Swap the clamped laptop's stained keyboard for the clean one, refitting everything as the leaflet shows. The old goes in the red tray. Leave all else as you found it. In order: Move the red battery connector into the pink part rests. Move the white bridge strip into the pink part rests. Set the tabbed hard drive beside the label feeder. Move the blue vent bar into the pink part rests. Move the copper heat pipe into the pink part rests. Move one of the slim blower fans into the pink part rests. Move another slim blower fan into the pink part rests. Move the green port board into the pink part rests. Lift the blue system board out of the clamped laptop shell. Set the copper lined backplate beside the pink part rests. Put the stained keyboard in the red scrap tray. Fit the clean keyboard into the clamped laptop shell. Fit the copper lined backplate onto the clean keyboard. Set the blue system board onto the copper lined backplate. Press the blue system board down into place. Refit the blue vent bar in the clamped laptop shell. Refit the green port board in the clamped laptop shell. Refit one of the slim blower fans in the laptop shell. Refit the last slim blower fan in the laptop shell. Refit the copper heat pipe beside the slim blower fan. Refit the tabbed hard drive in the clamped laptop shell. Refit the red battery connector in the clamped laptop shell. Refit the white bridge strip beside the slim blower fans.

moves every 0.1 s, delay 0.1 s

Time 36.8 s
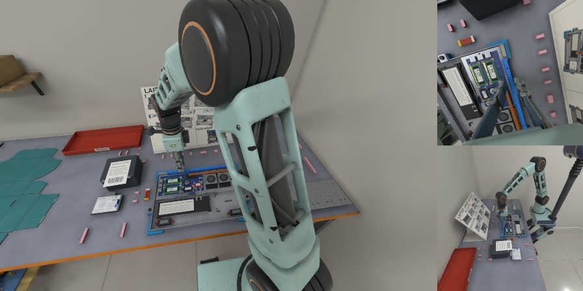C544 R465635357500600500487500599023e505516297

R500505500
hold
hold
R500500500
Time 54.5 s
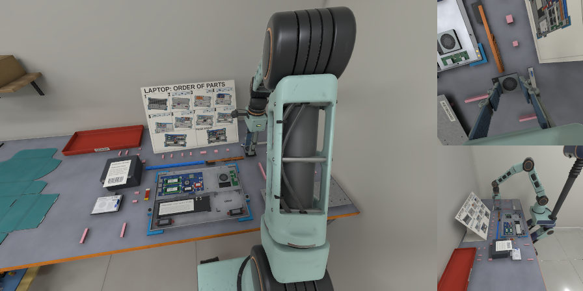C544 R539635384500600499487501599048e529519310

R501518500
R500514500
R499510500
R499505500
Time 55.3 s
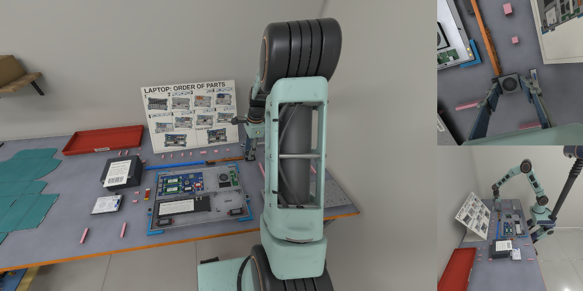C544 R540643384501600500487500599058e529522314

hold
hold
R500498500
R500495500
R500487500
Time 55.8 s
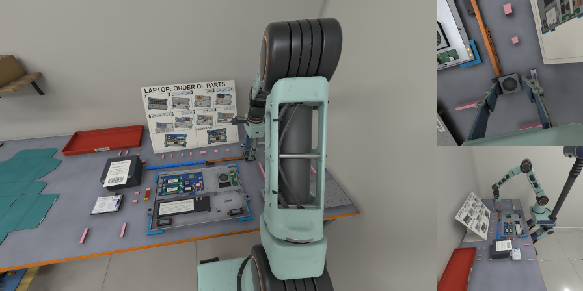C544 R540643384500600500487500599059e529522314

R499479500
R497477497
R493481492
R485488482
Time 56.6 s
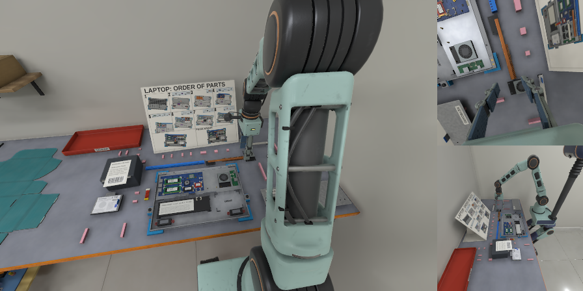C544 R528632371501600500487500599059e526512297

R466500461
R468500463
R471501466
R478504474
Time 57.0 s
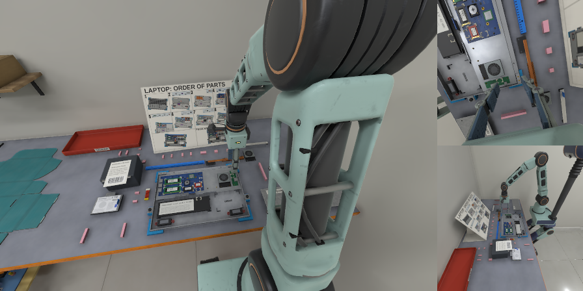C544 R515632357501600501487499599059e524509288

R486509483
R493513492
R497515496
R499514500
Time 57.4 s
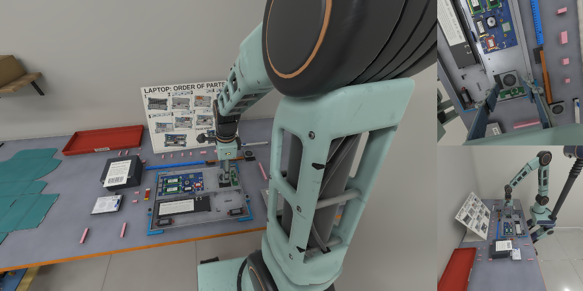C544 R508636349501600500487500599059e523508285

R500511500
R501506500
R501502500
R500501500
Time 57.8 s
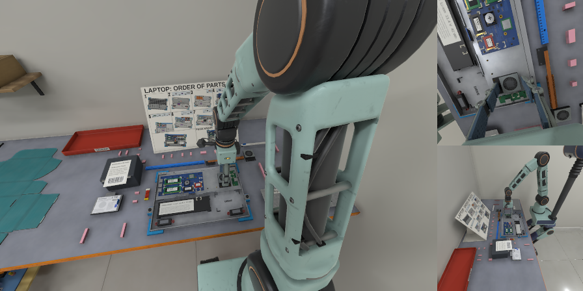C544 R508640349500600500487500599059e522509288

hold
R500500500500500500478
hold
hold
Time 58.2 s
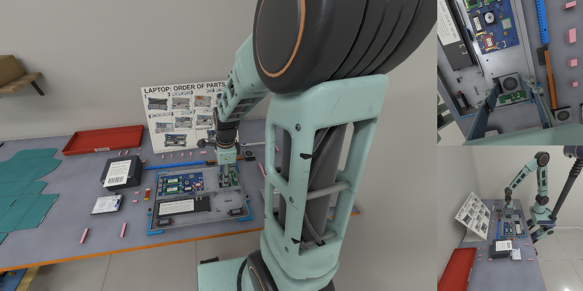C544 R508640348500600500487500599053e522509288

hold
hold
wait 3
R500498499
R500494499
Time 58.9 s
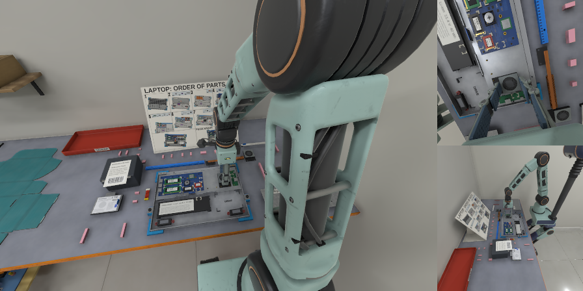C544 R508640349500600500487500599048e522509287

R500485500
R502480502
R507482507
R515486513
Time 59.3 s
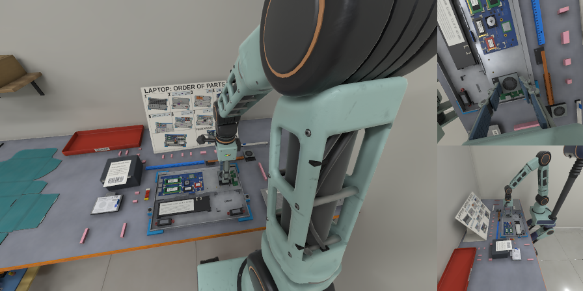C544 R509635349500600500487500599048e523508284

R525492522
R533498528e500505518
R537501532
R539501534
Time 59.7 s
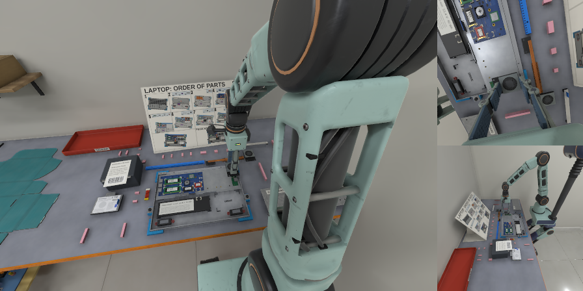C544 R519631357500600499487501599048e525509288

R540500534
R540500534
R540500533
R538501533
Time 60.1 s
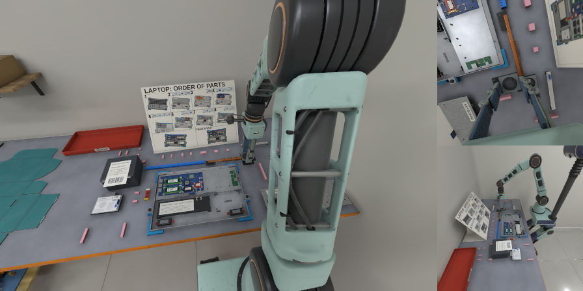C544 R538631373500600499487501599048e529515302

R534502529501500500500
R529505525
R519511516
R509517508
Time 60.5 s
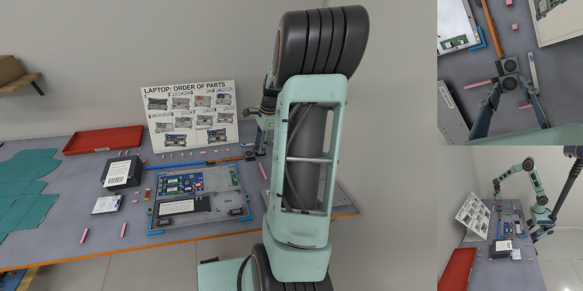C544 R551632384500600499487501599048e533520310

R503518503
R501517501
R500514500
R499510500
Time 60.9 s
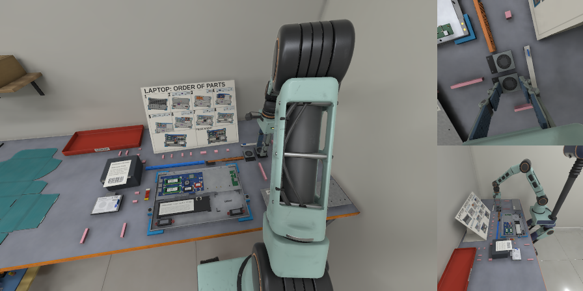C544 R554641386500600500487500599048e534523316

R499506500
R500503500500500500511
hold
hold
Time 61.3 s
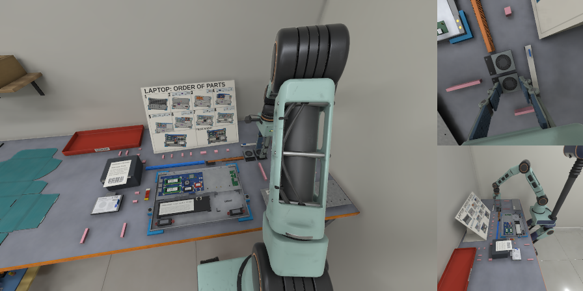C544 R554643386500600499487501599053e534524317

hold
hold
hold
R500498500
R500494500
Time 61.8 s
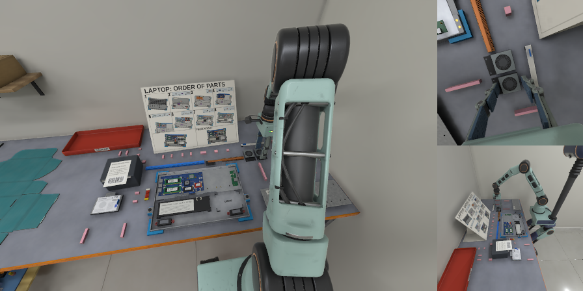C544 R554643386500600500487500599059e534524316

R500487500
R499481499500500500497
R497478497
R494481493500500499500
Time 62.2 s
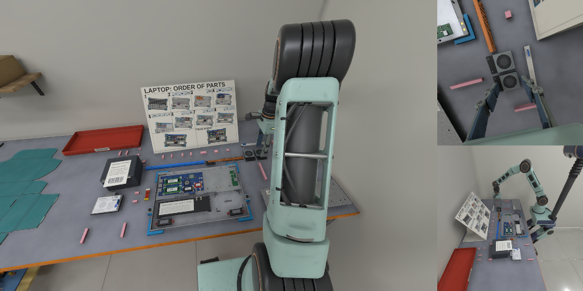C544 R553637386500600500487500599057e534521313

R486487485500500498500
R478494476500500497500
R472498469500500497500
R469499465500500496500
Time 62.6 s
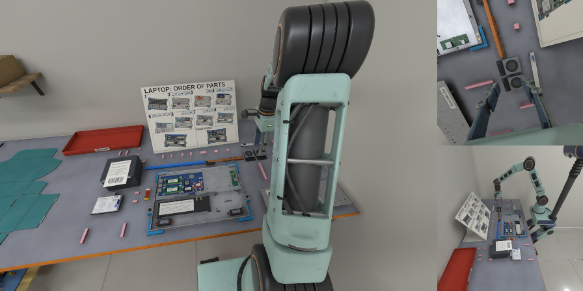C544 R548632380503600500487500599056e531517306

R467500462500500496500
R467500462500500496500
R468500463500500496500
R469500465500500496500
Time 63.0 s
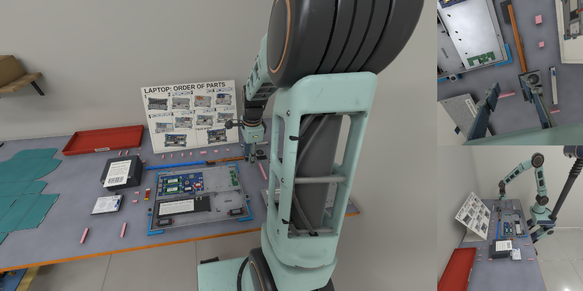C544 R532632362510600502487500599056e525509289

R474503471500500497500
R479506477500500498500
R488509486
R494510493499500500500
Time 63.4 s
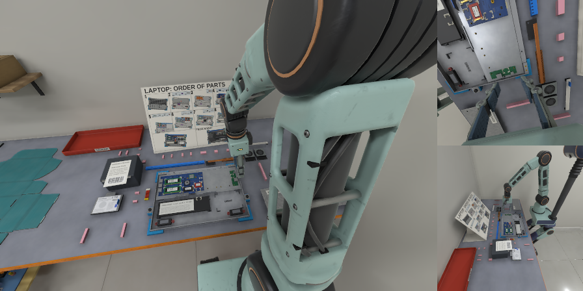C544 R521634351514599503487499599056e523508283

R498508498
R499504500
R500502500
hold
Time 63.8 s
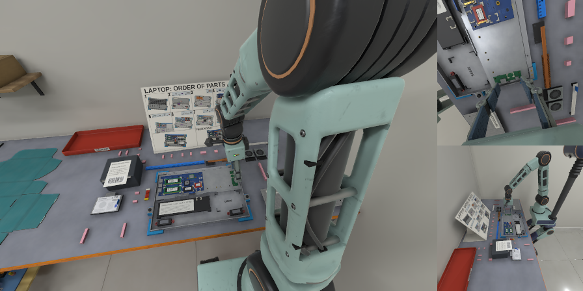C544 R520636350514599502487500599056e522508285

hold
hold
R501502500
R501504500
R500507500
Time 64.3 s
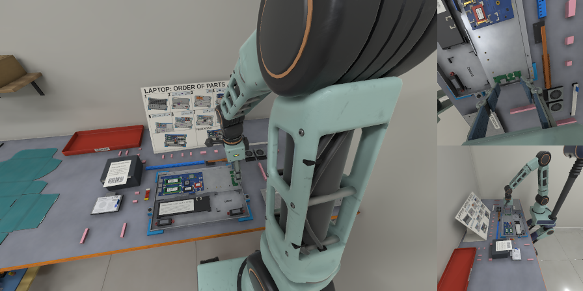C544 R521637350514599502487500599056e522508286

R500508501
R500506501
R500503500
hold
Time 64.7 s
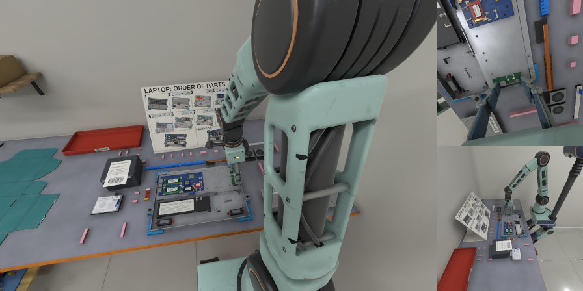C544 R521640350514599502487500599056e522509288

hold
R500500500500500500481
hold
hold
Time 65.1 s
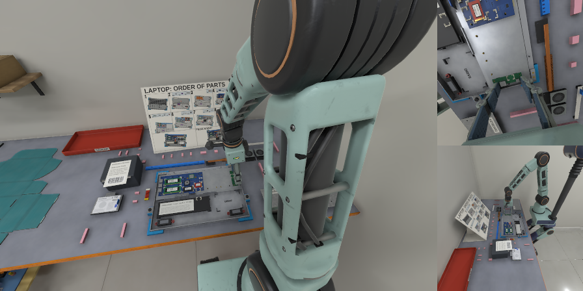C544 R521640350514599502487500599053e522509288

hold
hold
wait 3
R500498500
R500494500
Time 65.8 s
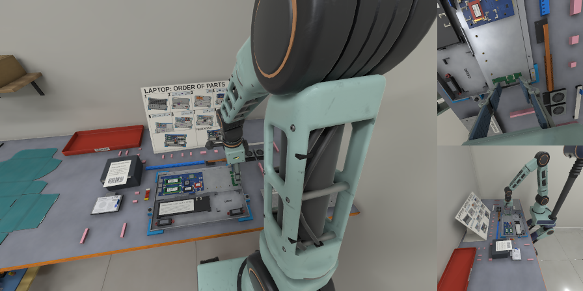C544 R521640350514599502487500599048e522509287

R501486500
R503480502
R509482508
R516488514
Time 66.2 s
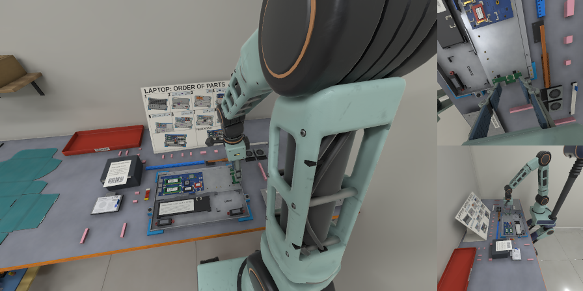C544 R521635350514599502487500599048e523508284

R525494523
R533498529e499506519
R538500533
R539501534
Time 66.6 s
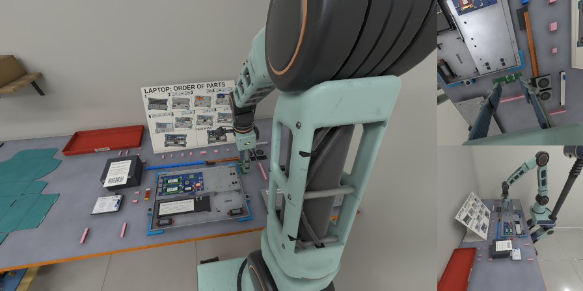C544 R531631359514599501487501599048e524509289

R540501534
R539500534
R538500533
R538501532
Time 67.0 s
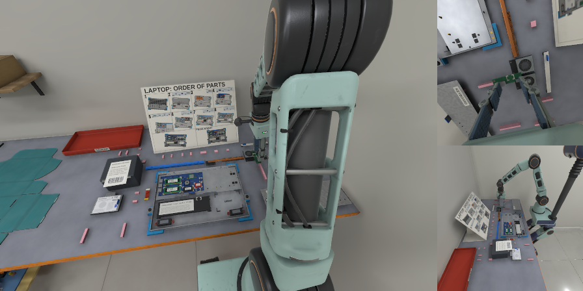C544 R551631375514599501487501599048e528516304

R534503529
R528506524
R518513516
R509518508
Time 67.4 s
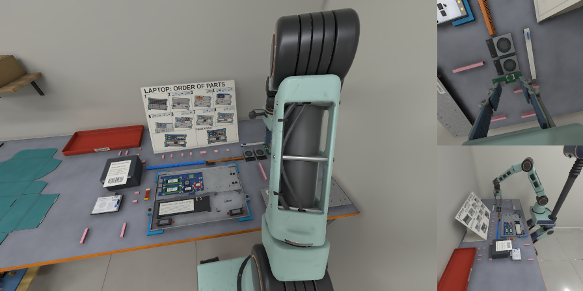C544 R564633387514599501487501599048e533522314

R503519503
R501517501
R500514500
R499510499
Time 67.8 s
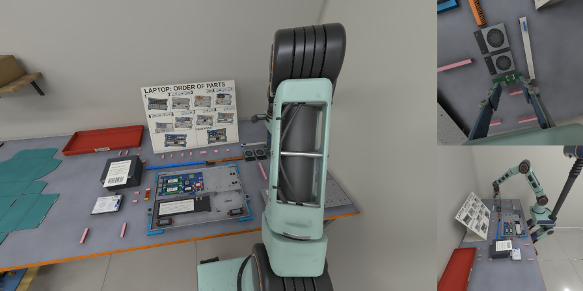C544 R566641388514599501487500599048e533525317

R499505499
R499504500
hold
hold
R500502500
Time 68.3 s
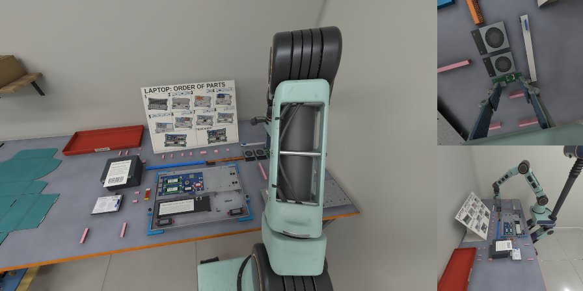C544 R566642388514599502487500599048e533525318

R500501500500500500511
hold
hold
hold
hold
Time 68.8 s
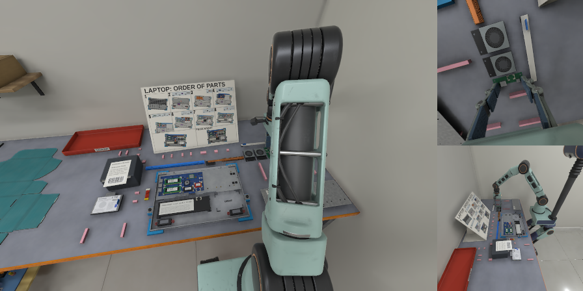C544 R566643388514599502487500599059e533525318

hold
R499497500
R499493500
R500484500
R499477499500500500506
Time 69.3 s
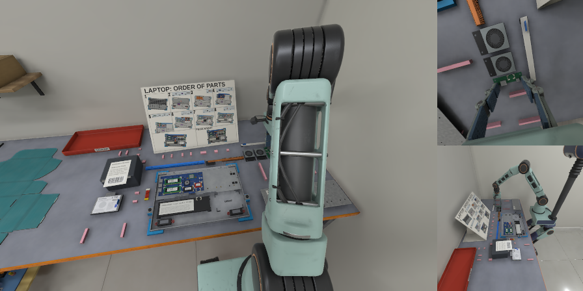C544 R566640388514599502487500599059e533524317

R493476497
R484480493
R471488488
R459495483500500499500e480489483
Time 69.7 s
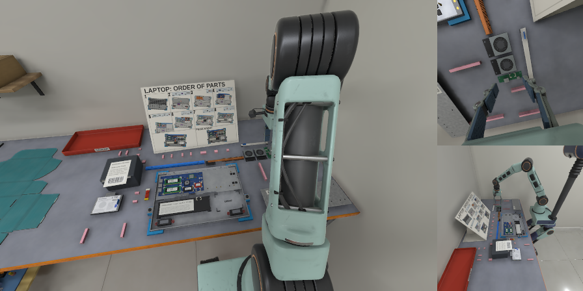C544 R559631385514599502487500599065e530519310

R452499481500500498500
R450500479
R450500479500500499500
R449500479500500499500
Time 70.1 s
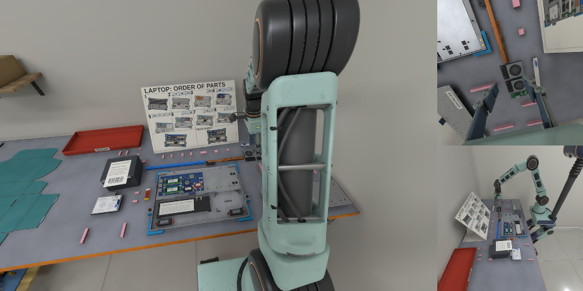C544 R537631377517599503487499599065e522515301

R449500479499500498500
R449500479
R449500479500500499500
R450500479500500499500
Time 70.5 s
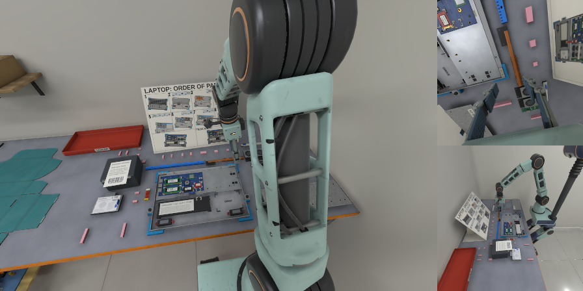C544 R515631368519598503487500599065e515513295

R450500479500500499500
R449501479499500499500
R449501479500500499500
R449500479500500499500
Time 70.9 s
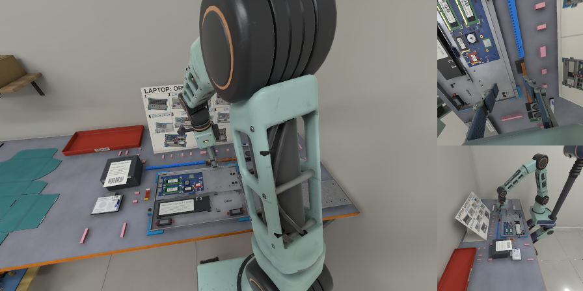C544 R493631359522598503487500599065e509513292

R450500479500500499500e479505495
R449501479499500499500
R449501479500500499500
R450500480500500499500
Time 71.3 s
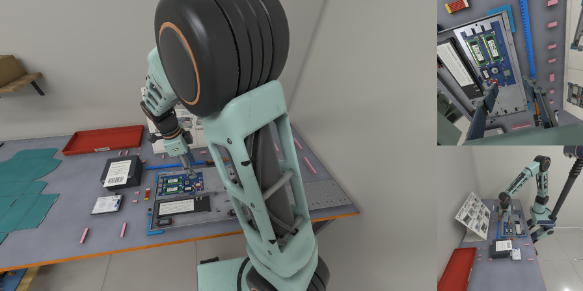C544 R473631351524597503487500599065e502514290

R450500479500500499500
R451501480500500499500
R457504482
R464509485500500500500
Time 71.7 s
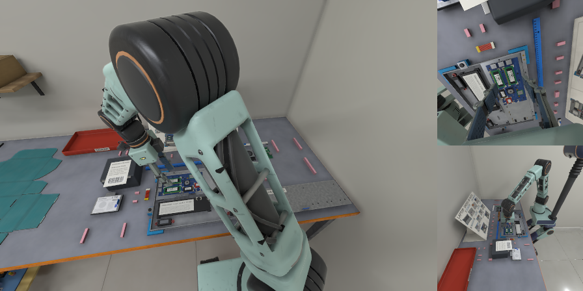C544 R450631342526597504487500599065e489520290

R478512491
R490513496500500500500
R497510499
R499505500
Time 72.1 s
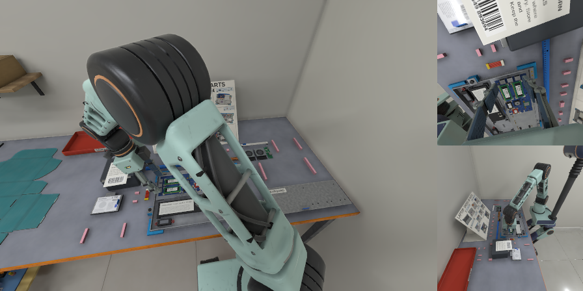C544 R443636340526596504487500599065e484524291

R501502500
hold
hold
hold
R500502500
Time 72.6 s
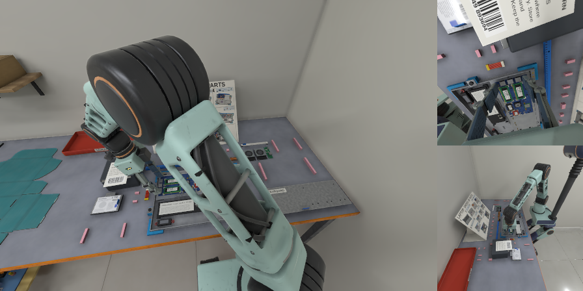C544 R444637340526596504487500599065e484524291

R500504501
R500506501
R500507501
R500506500
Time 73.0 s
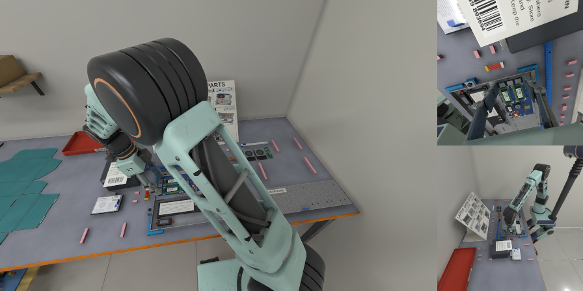C544 R444639340526596504487500599065e484524292

R500503500
R500501500
R500500500500500500481
hold
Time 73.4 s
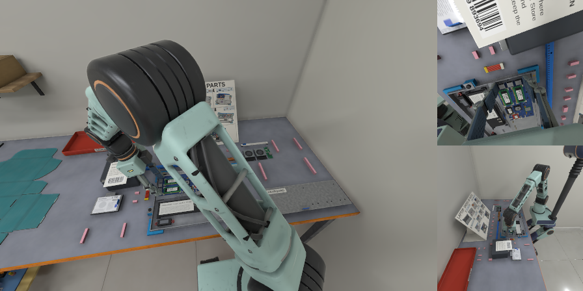C544 R444640340526596504487500599062e483525292

hold
hold
hold
hold
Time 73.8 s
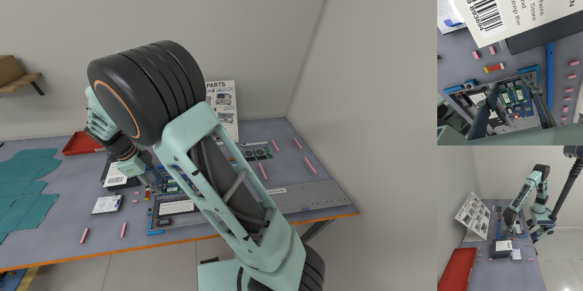C544 R444640340526596504487500599056e483525292

R500497500
R500493500
R501484501
R504479502
R513482506
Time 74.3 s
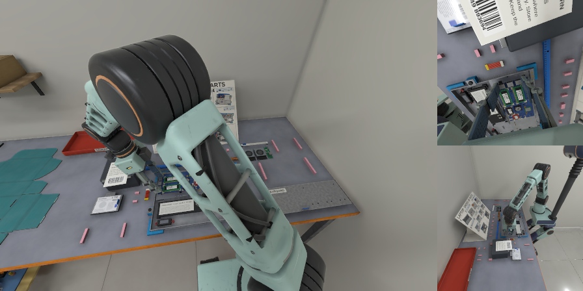C544 R444634340526597504487500599056e486523291

R525487511
R537493517
R544498521e519490500
R549499523e519491500
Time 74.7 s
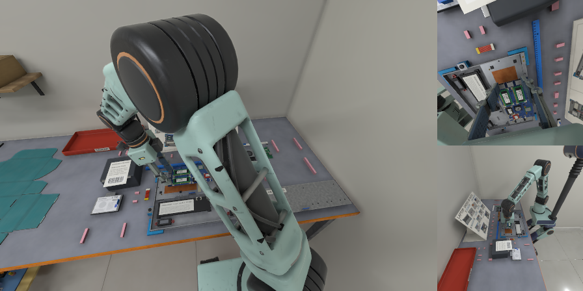C544 R459631347526597504487500599056e494518291

R550499523
R550500523
R549500522
R549500522
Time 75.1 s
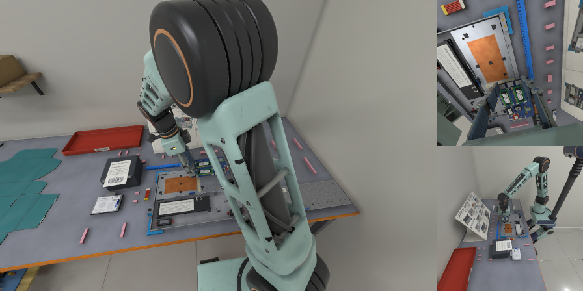C544 R481631356526597503487500599056e502515292

R549499523
R550500523
R549500523
R548499523
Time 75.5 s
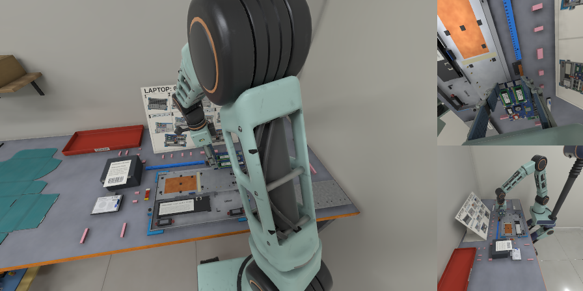C544 R502631366526597503487500599056e509514295

R550499523
R550500523
R548500523
R549500523e509505513
